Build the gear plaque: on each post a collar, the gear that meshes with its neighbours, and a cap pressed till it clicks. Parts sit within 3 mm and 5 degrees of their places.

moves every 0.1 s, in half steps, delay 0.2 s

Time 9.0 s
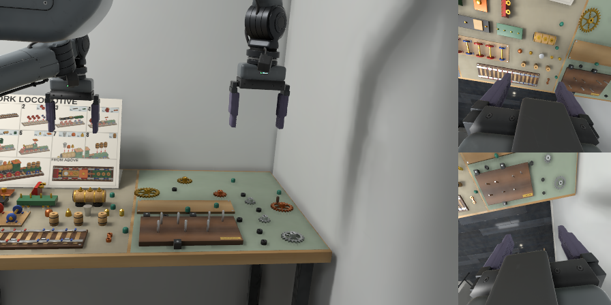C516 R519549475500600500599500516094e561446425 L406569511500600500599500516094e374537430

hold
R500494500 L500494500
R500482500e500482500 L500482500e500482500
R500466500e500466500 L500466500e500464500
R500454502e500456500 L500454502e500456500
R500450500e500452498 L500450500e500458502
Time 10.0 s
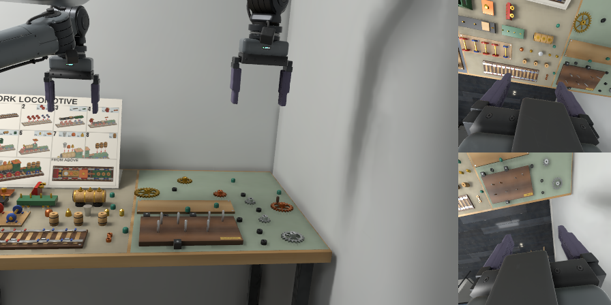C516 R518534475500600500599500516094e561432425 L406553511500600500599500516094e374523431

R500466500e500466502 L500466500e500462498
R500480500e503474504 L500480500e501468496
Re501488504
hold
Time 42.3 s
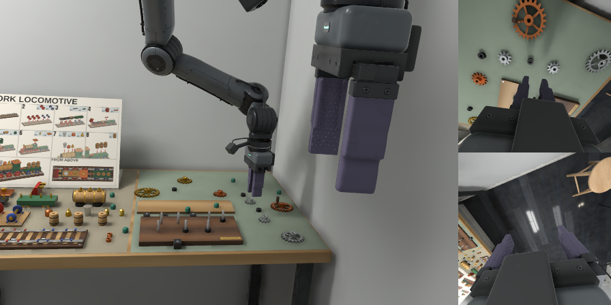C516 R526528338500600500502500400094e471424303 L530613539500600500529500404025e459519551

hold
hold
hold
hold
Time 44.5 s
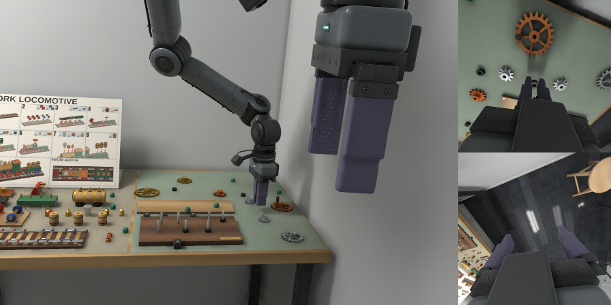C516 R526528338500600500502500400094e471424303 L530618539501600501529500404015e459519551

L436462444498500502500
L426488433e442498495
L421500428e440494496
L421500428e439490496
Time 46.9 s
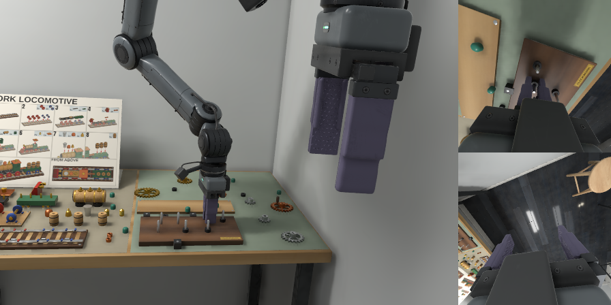C516 R526528338500600500502500400094e471424303 L496624509500600500529500404015e437517549

hold
hold
hold
hold
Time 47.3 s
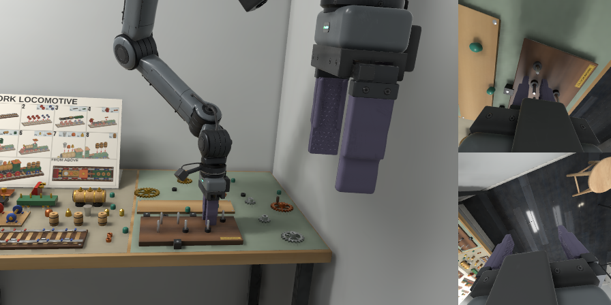C516 R526528338500600500502500400094e471424303 L496624509500600500529500404025e437517549

hold
L500486500
L500472500
L500460500
L500454502e487490508
L507462517
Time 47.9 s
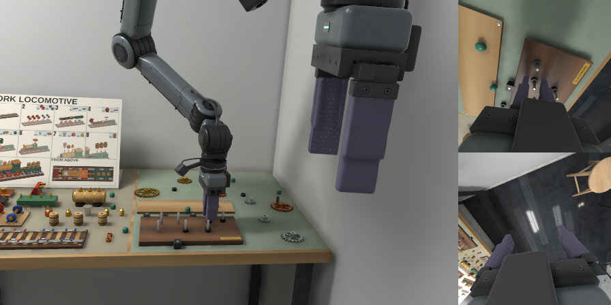C516 R526528338500600500502500400094e471424303 L496619509500600500529500404025e434516550

L516474536
L527482563
L536488585
L540494597
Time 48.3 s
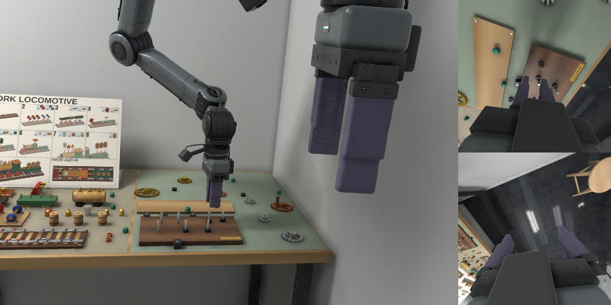C516 R525528338500600500502500400094e471424303 L499612517500600500529500404025e434514552

L540498595
L538500597
L541500599
L540500597
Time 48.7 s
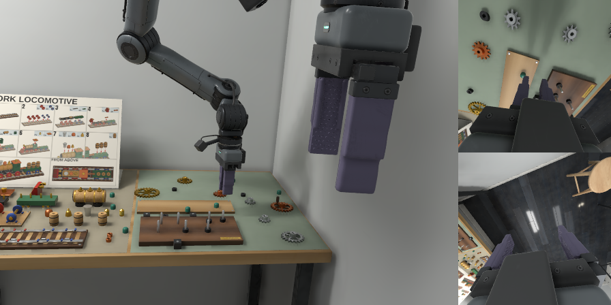C516 R526528338500600500502500400094e471424303 L508611538500600500529500404025e439512558

L540500595
L540506593
L537512587
L527512563
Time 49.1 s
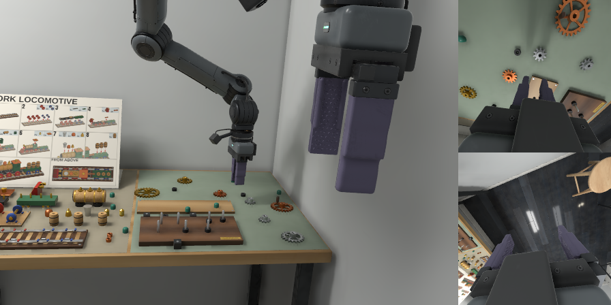C516 R526528338500600500502500400094e471424303 L517612559500600500529500404025e449510563

L514510536
L505508515
hold
hold
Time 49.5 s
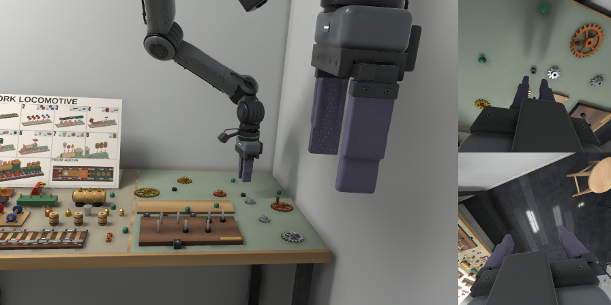C516 R526528338500600500502500400094e471424303 L521614569500600500529500404025e454510564

hold
L500524502
L501546504
L502550500
L500542500
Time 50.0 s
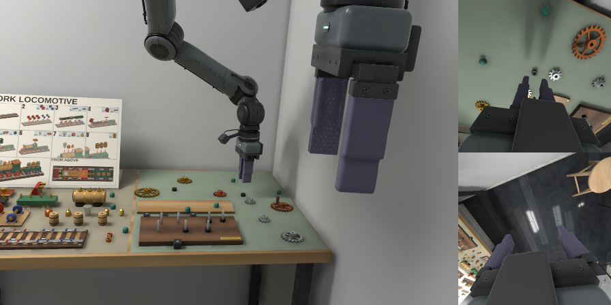C516 R526528338500600500502500400094e471424303 L521618569500600500529500404025e456511562

L500534500
L500524500502500500475
L502512500
L500506500
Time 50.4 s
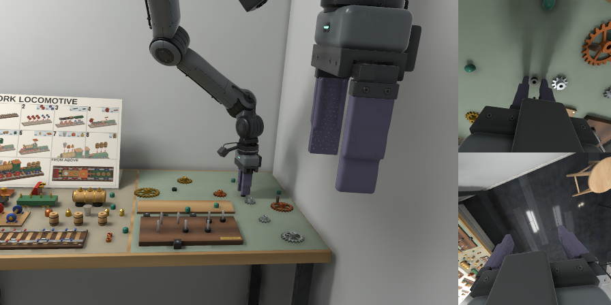C516 R526528338500600500502500400094e471424303 L521627569500600500529500404025e460514559

hold
hold
hold
hold
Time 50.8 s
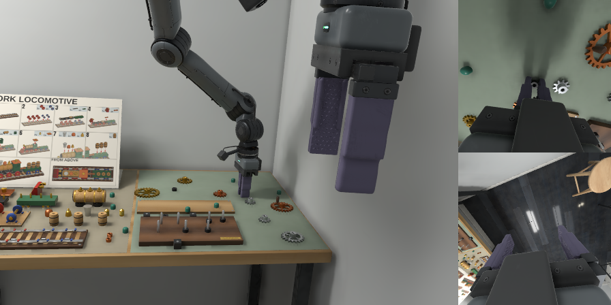C516 R526528338500600500502500400094e471424303 L521628569500600501529501404015e460514559

hold
L500480500
L498460498
L493454495
L489456484
L478448465e459482519
